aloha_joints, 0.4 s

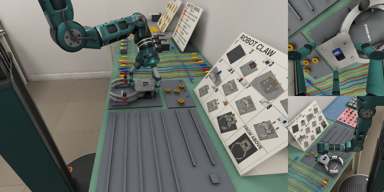R joints -5 -1 97 -40 -97 -91, 375 -46 58, 0 0 -100, -2 100 0, 117, tips 0 -67 153, 58 33 153, -58 33 153. Torso joints 811. Base. Camera 17 -581 446, 43 69 -58, 84 -54 -2
[-0.086, -0.015, 1.685, -0.703, -1.687, -1.583, 0.79, 0.000, -0.067, 0.153, 0.058, 0.033, 0.153, -0.058, 0.033, 0.153, 0.811, 0.000, 0.000, 0.000]

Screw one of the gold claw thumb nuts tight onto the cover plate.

[-0.072, -0.001, 1.750, -0.709, -1.727, -1.659, 0.61, 0.000, -0.055, 0.153, 0.045, 0.026, 0.153, -0.045, 0.026, 0.153, 0.811, 0.000, 0.000, 0.000]
